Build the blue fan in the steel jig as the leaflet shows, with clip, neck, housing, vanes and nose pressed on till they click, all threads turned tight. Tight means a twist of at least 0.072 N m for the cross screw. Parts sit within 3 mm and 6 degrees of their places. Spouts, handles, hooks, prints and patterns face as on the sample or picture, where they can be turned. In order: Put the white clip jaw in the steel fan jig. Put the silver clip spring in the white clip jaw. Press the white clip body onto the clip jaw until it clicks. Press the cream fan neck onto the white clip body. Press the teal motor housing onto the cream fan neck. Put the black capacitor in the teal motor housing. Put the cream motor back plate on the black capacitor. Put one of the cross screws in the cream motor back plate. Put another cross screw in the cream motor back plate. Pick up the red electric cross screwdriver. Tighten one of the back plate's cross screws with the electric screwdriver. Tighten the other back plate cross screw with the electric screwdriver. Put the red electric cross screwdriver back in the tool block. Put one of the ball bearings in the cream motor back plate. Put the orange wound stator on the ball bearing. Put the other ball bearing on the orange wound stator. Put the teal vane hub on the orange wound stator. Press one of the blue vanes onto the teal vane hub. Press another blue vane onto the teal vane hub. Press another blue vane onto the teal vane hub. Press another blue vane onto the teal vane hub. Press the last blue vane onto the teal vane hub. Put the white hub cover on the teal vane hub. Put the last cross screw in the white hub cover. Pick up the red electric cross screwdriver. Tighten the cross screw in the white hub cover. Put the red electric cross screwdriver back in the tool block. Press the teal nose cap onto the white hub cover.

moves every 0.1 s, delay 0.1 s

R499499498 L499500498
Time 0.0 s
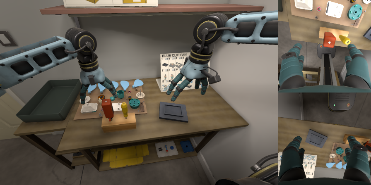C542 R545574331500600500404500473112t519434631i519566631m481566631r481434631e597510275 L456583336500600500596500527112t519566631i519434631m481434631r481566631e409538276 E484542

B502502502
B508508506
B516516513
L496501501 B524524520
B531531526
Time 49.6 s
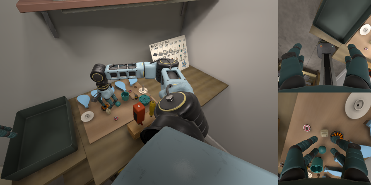C546 R453630354500600500410500544033t519475631i519524631m481524631r481475631e529570350 L392582273500600500547500588112t519566631i519434631m481434631r481566631e403536198 E438545

R501518499
R501525499
R500525499
R500520499
R501514499
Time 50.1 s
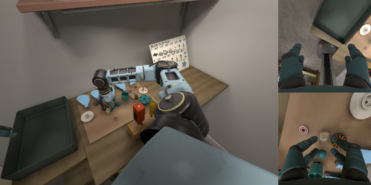C546 R453638354500600500410500544033t519475631i519524631m481524631r481475631e529572350 L392582273500600500547500588112t519566631i519434631m481434631r481566631e403536198 E438545

R501507499
hold
hold
Rt500506500i500494500m500494500r500505500
Rt500512500i500488500m500488500r500512500
Rt500512500
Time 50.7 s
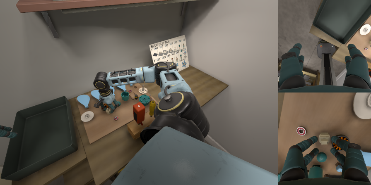C546 R453641355500600500410500544031t519476631i519523631m481523631r481476631e529573350 L392582273500600500547500588112t519566631i519434631m481434631r481566631e403536198 E438545

Rt500504499i500493498m500493498r500507498
Rt500516492i500474486m500478488r500522488
Rt500527483i500458470m500464474r500536474
Rt500532480i500454464m500463469r500537470
Rt500532480i500454464m500469474r500531474
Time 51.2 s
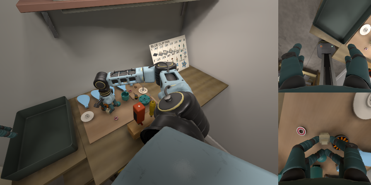C546 R453641355500600500410500544018t519483630i519517631m481505626r481494626e529573350 L392582273500600500547500588112t519566631i519434631m481434631r481566631e403536198 E438545

Rt500533480i500453462m500467472r500533473
hold
hold
R505492499
R512484500
R528480502500503500500
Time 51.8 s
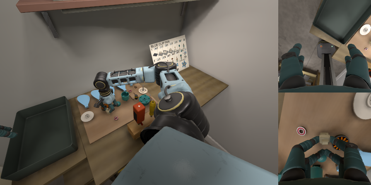C546 R453641354500600500410500544018t519483629i519517631m481504626r481495626e529573350 L392582273500600500547500588112t519566631i519434631m481434631r481566631e403536198 E438545

R544480503500506500500
R557484505500509500500
R564487506500511500500
R566489507500513500500
R567490507500513500500
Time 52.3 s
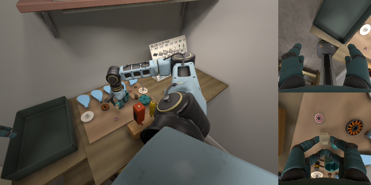C546 R471633357499600501414499552018t519483629i519517631m481504626r481495626e546560348 L392582273500600500547500588112t519566631i519434631m481434631r481566631e403536198 E438545

R567490508500513500500
R566490510500513500500e538457468
R566490511500513500500
R566491513500513500500
R566491514500513500500
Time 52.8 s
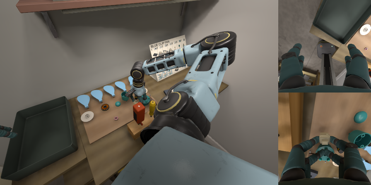C546 R500629361498600501426498567018t519483629i519517631m481504626r481495626e564539335 L392582273500600500547500588112t519566631i519434631m481434631r481566631e403537198 E438545

R565490516500513499500
R564490518501513499500
R563490519501513499500
R563490521501513500500
R562490523501513500500t499532481i500452461
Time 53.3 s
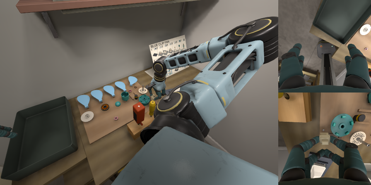C546 R528626368498600502441497580018t519483629i519517631m481504626r481495626e573529321 L392582273500600500547500588112t519566631i519434631m481434631r481566631e402537198 E438545

R561490526501513500500
R560491528500513500500
R560491529501513499500
R559491529501513499500
R557491528501512499500
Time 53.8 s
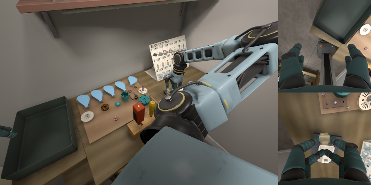C546 R554622380498600503457496590018t518483630i519517631m481504626r481495626e577529315 L391582273500600500547500588112t519566631i519434631m481434631r481566631e402537198 E438545

R553492526501510500500
R542495521501507499500
R530497516501504499500
R517499509
hold
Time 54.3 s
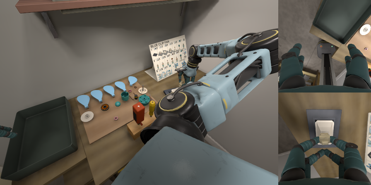C546 R575619391498600504470496595018t518483630i519517631m481504626r481495626e577534318 L391582273500600500547500588112t519566631i519434631m481434631r481566631e402537198 E438545

hold
hold
hold
R500502498500501501500
R500504498499502502500
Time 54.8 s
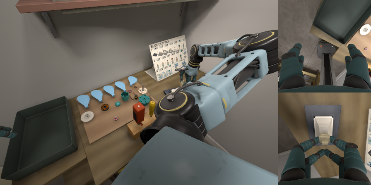C546 R577619392499600504471496595018t518483630i519517631m481504626r481495626e577535319 L391582273500600500547500588112t519566631i519434631m481434631r481566631e402537198 E438545

R500505498
R500505498
R500505498500501500500
R500505498
R500505499
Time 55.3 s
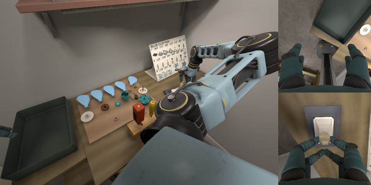C546 R577622392497600503473496596018t518483630i519517631m481504626r481495626e577536319 L391582273500600500547500588112t519566631i519434631m481434631r481566631e402537198 E438545

R501505499
R501505499
R500505499i500452459
R500505499
R500505498
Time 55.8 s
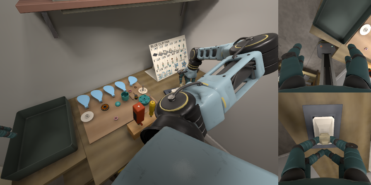C546 R577624392497600503473496596018t518483630i519517631m481504626r481495626e577537320 L391582273500600500547500588112t519566631i519434631m481434631r481566631e402537198 E438545

R500506498
R500507499
R501509499
R501510499
R500511499t501533480i500453462
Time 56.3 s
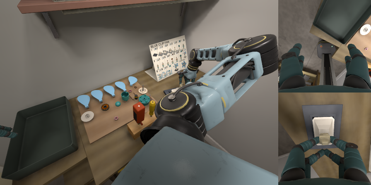C545 R577625393497600504473495596017t518484629i519517631m481504626r481495626e577538321 L392582274500600500547500588112t519566631i519434631m481434631r481566631e403537199 E438545

R500513500
R500514499
R500515500
R500516500
R500518501
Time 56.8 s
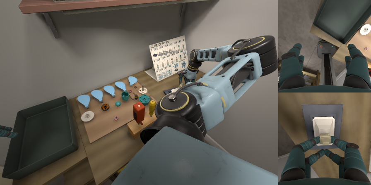C545 R577626393496600504473495596017t519485628i519518630m481504626r481495626e577539322 L391582274500600500547500588112t519566631i519434631m481434631r481566631e403537200 E438545

R501502502499500500500
R500502502499500499500
hold
R500503500
hold
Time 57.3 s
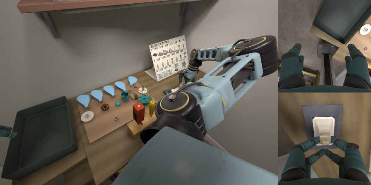C545 R577625392496600504473495596017t519485628i519518630m481504626r481495626e577539321 L391582274500600500547500588112t519566631i519434631m481434631r481566631e402537199 E438545

hold
R500501499t500520490i500466482m500478485r500522485 L501500500
R500500499t500504499i500494498m500496498r500504498
R500499499t500498500i500502500m500502500r500498500
R500499498500500499500t500497500i500504500m500503500r500496500
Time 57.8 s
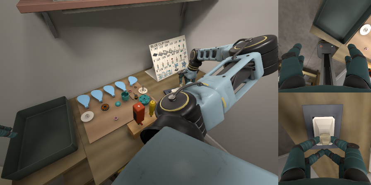C546 R577625392496600504473495596020t519483629i519519630m481505626r481494626e577538320 L391582274500600500547500588112t519566631i519434631m481434631r481566631e402537199 E438545

Rt500497500i500504500m500503500
Rr500498500
Ri500501500
Rt500499501m500509503r500491503
Rt500498502i500500501m500512504r500489504
R500498499t500497502m500512504r500488504
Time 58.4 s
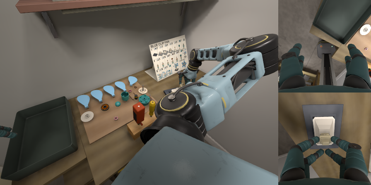C546 R577625391497600504473496596027t519480629i519523630m481510627r481490627e577538320 L391582273500600500547500588112t519566631i519434631m481434631r481566631e402537198 E438545

R500490499m500509502r500491502
R500480499t500498500i500501500r500494501
R498471498m500504501
R494468498500499500500t500494500i500506500m500507501r500493501
R480475496500496500500t500490500i500510500m500511500r500490500
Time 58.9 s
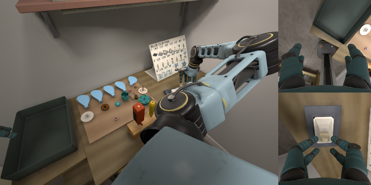C546 R577620391497600504473495596031t519476631i519524631m481523631r481477630e578536318 L391582273500600500547500588112t519566631i519434631m481434631r481566631e402537198 E438545

R464485494499492500500r500491500
R445496493499485500500r500494500
R434503492499480500500m500503500
R427508490499476500500
R425510490499475500500
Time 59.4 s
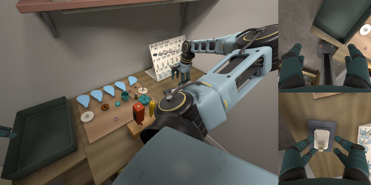C546 R560614390498600503458497591050t519467631i519533631m481533631r481468631e576532318 L391582273500600500547500588112t519566631i519434631m481434631r481566631e402537198 E438545

R425510489500475500500
R425509490500475500500
R425509490500475500500
R425510490500474500500
R424510490500474500500
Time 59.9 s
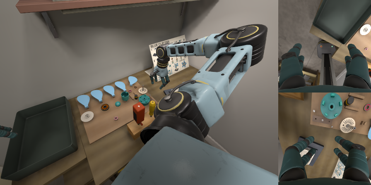C546 R527618386498600501428498569051t519467631i519533631m481533631r481467631e570535328 L392582273500600500547500588112t519566631i519434631m481434631r481566631e402537198 E438545

R424510489500475499500
R424509489500475499500
R426510489500476500500
R431511490500478500500
R439512491500481500500
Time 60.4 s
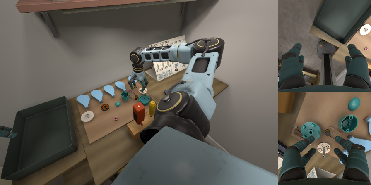C546 R494623382500600500407500537051t519467631i519533631m481534631r481467631e557548342 L392582273500600500547500588112t519566631i519434631m481434631r481566631e402537198 E438545

R454512493501487500500
R469512495501493501500
R485508497
R494504498
hold
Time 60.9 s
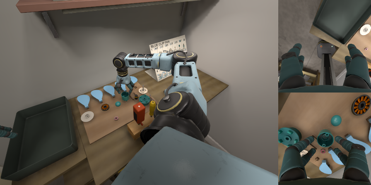C546 R475628380500600500402500519051t519467631i519533631m481534631r481467631e544561348 L392582273500600500547500588112t519566631i519434631m481434631r481566631e403537198 E438545

hold
hold
R501506498
R501513497
R501518497
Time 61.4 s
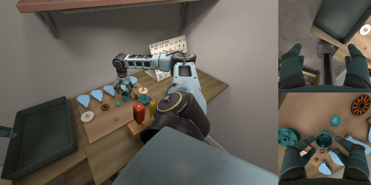C546 R475630380500600500402500519051t519467631i519533631m481534631r481467631e544561348 L392582273500600500547500588112t519566631i519434631m481434631r481566631e403537198 E438545

R501517498
R501514499
R501510499
R500505499
hold
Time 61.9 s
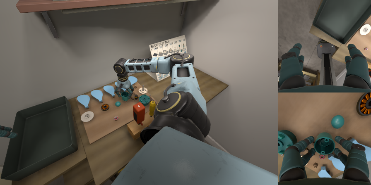C546 R475637380500600500402500519051t519467631i519533631m481534631r481467631e543563349 L392582273500600500547500588112t519566631i519434631m481434631r481566631e403537198 E438545

hold
Rt500506500i500494500m500494500r500506500
Rt500512500i500488500m500488500r500512500
Ri500488500m500488500
Rt500508498i500487497m500487497r500513497
Rt500520492i500467486m500468486r500532486
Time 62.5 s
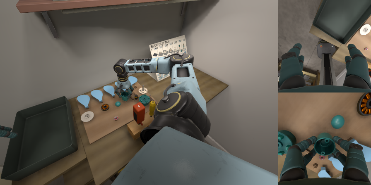C546 R475637380500600500402500519038t519474631i519528631m481528631r481473631e543563349 L392582273500600500547500588112t519566631i519434631m481434631r481566631e403537198 E438545

Rt500532484i500452471m500452471r500547471
Rt499534482i500451467m500451467r500549467
Rt499532484r500548468
hold
Rr500547469
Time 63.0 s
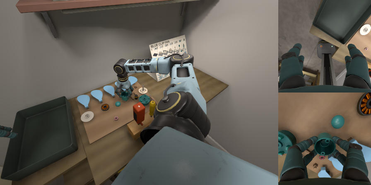C546 R475637380500600500402500519033t520476629i519526631m481526631r481476630e543563349 L392582273500600500547500588112t519566631i519434631m481434631r481566631e403537198 E438545

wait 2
R502490498
R505480498500501500500
R517469496500504500500
R531464495500508500500
R546467493500511500500
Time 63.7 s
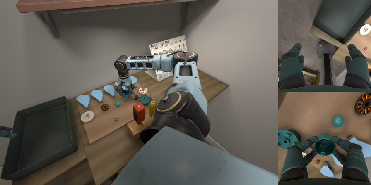C546 R480629379500600500403500523033t520476629i519526631m481526631r481476630e548557347 L392582273500600500547500588112t519566631i519434631m481434631r481566631e403537198 E438545

R556474491500514500500
R562480491500515500500e541456471
R565484492500515500500
R566485494500515500500
R566486496499515500500
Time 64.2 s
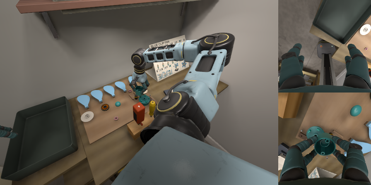C546 R505620376499600501410499543033t520476629i519526631m481526631r481476630e565539334 L392582273500600500547500588112t519566631i519434631m481434631r481566631e402537198 E438545

R566486498499515500500
R565486501500515500500
R565486505500515500500
R564485508500515500500
R564486512500515500500
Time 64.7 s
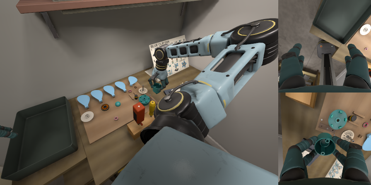C546 R530615377499600501420498560033t520476629i519526631m481526631r481476630e573530322 L392582273500600500547500588112t519566631i519434631m481434631r481566631e402537198 E438545

R563486515500515499500
R562486518500515499500
R561486519501515499500
R558487520501514500500
R554488519501512500500
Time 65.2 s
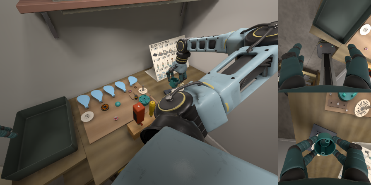C546 R557609385499600501436498577033t520476629i519526631m481526631r481476630e577528314 L391582273500600500547500588112t519566631i519434631m481434631r481566631e402537198 E438545

R544492515500508499500
R532495511500505499500
R517498505
hold
R502499499
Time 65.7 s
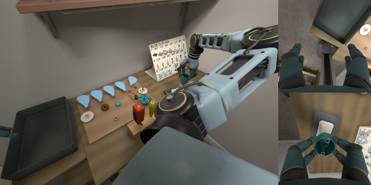C546 R572607390498600501444498583033t520476629i519526631m481526631r481476630e577531315 L391582273500600500547500588112t519566631i519434631m481434631r481566631e402537198 E438545

hold
hold
R500500499
R500502499
R500504499
R500505499
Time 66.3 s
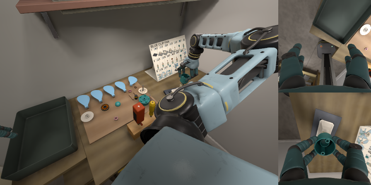C546 R572607390499600501444498583033t520476629i519526631m481526631r481476630e577531316 L391582273500600500547500588112t519566631i519434631m481434631r481566631e402537198 E438545

R500505499
R500505499
R500505499
R500505498
R500505498t499531486i501451467m501451467r501547469
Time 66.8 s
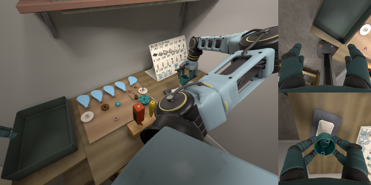C546 R572610391499600502444498583033t520476629i519526631m481526631r481476630e577532316 L391582273500600500547500588112t519566631i519434631m481434631r481566631e402537198 E438545

R501505498
R501505499
R501504499
R500505499i501451467m501452467r501547469
R501507499i501451467m501452467r501547469
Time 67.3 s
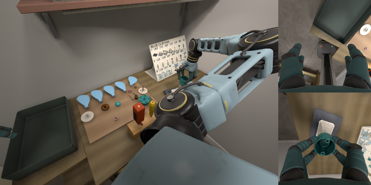C546 R573612391499600502444498583033t520476629i519525631m481525631r481476630e578533317 L391582273500600500547500588112t519566631i519434631m481434631r481566631e402537198 E438545

R501509499i501451467m501452467r501547468
R501510499i501452467m501452467r501547468
R501512499t499532484i500452468m500452468
R501513500
R501515500
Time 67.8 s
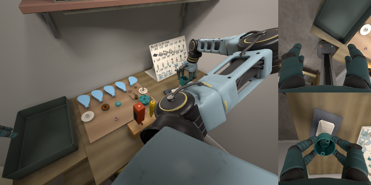C545 R573612392499600503444497583033t520476629i519525630m481525630r481476630e578533318 L392582274500600500547500588112t519566631i519434631m481434631r481566631e403537199 E438545

R501516500
R500517499
R502502502499500500500
R501502501
hold
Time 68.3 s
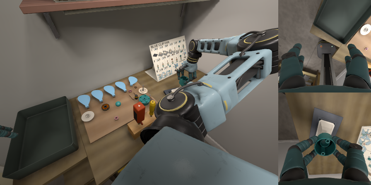C545 R573612392499600503444497583033t520477629i519526630m481526630r481477630e578533318 L392582274500600500547500588112t519566631i519434631m481434631r481566631e403537199 E438545

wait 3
Rt498528488i500455475m500455475r500544472
Rt498519494i500465485m500465485r500533486
Rt498497505i500489501m500489501r500509502
R501503500t500475506i500519505m500519505r500479506
Rt499462502i500538501m500538501r500461501
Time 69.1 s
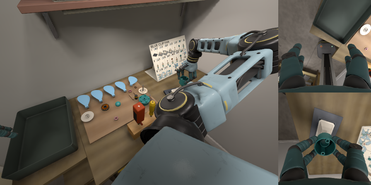C545 R573612391499600502444498583035t520475630i519526631m481526631r481475631e578533317 L392582274500600500547500588112t519566631i519434631m481434631r481566631e402537199 E438545

Rt499466498i500538498m500538498r500462498
Rt499480496i500527496m500527496r500472496
Rt499491497m500513496 L500500497
Ri500505498m500506498r500495498
R500497497t500505499i500495499m500494499r500505499
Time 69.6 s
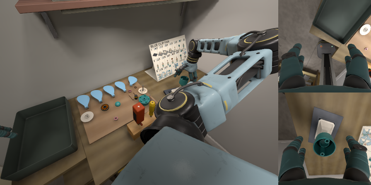C546 R573613391499600502444498583111t519436632i519564632m481563632r481436632e577533317 L391582273500600500547500588112t519566631i519434631m481434631r481566631e402537198 E438545

R500489498t500512500i500489500m500488500r500511500
R499479498500499500500t500512500i500489500m500488500r500511500
R496469496500498500500t500512500i500489500m500489500r500511500
R488467493500495500500t500511499i500490500m500489500r500510500
R474476488500490500500t500511494i500489498m500489495r500510499
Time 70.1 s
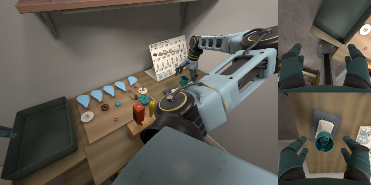C546 R572607390499600502443498582090t518448631i519554632m481553631r481446632e578531315 L391582273500600500547500588112t519566631i519434631m481434631r481566631e402537198 E438545

R459491484500484500500t500512487i500489492m500489490r500510494
R446508480499477500500t500516483i500488487m500485484r500511488
R438519478499473500500t500514485i500484483m500485484r500517482
R433526479499471500500t500511489i500487485m500487487r500514484
R431528482499470500500t500509494i500490489m500491491r500511488
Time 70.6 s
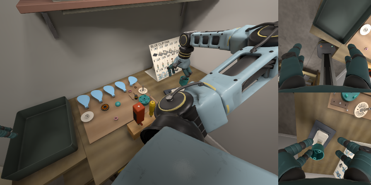C546 R554604384500600501424499566050t519470615i519536621m481534618r481463622e577528313 L391582273500600500547500588112t519566631i519434631m481434631r481566631e402537198 E438545

R430529488500470501500t500503498i500492493m500492495r500508493
R430529493500470501500t500503499i500492496m500498498r500508496
R430529500500471501500t500503500i500497498m500497499r500503498
R430529505500471500500i500496499m500497499r500502498
R431529511500471500500t500501499i500498499r500503498
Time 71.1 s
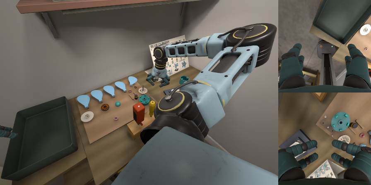C546 R521618380500600500402500522028t519478609i519522609m481524610r481477610e569536330 L392582273500600500547500588112t519566631i519434631m481434631r481566631e402537198 E438545

R434531513500471500500t500503498i500493497m500493497r500508497
R442535513500474501500t500500499i500499500m500499500r500502500
R454537510500478501500t500500501r500500501
R471533506501485501500t500499501
R485526503501492500500
